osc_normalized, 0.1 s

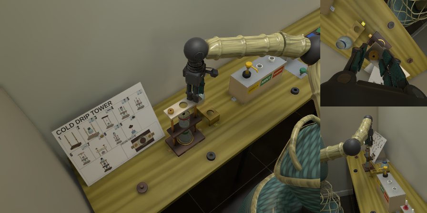R 627 51 1071, -1 0 -100, -65 76 1, 43. Camera -29 366 1885, 62 -14 -77, -35 -93 -10

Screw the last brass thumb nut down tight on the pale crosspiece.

[0.000, 0.000, 0.000, 0.000, 0.000, 0.000, 0.23]
